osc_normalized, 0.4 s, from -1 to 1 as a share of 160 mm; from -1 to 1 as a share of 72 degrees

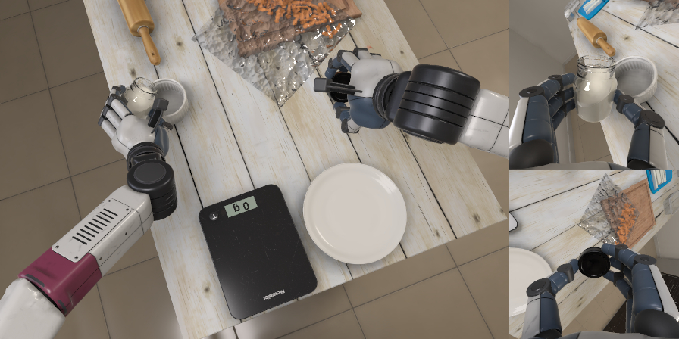R 677 -218 225, 59 3 -81, 76 -38 54, 43, tips 0 -31 144, 23 20 146, 0 30 146, -23 19 146. L 837 118 91, 89 1 -46, -31 -72 -62, 52, tips 0 35 144, 23 -35 146, 0 -34 146, -23 -33 146. Camera 407 28 830, 30 -10 -95, -35 -94 -1

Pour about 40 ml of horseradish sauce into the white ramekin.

[0.000, 0.000, 0.000, 0.000, 0.000, 0.000, 0.55, 0.000, 0.000, 0.000, 0.000, 0.000, 0.000, 0.000, 0.000, 0.000, 0.000, 0.000, 0.000, 0.000, 0.000, 0.000, 0.000, 0.000, 0.000, 0.41, 0.000, 0.000, 0.000, 0.000, 0.000, 0.000, 0.000, 0.000, 0.000, 0.000, 0.000, 0.000]
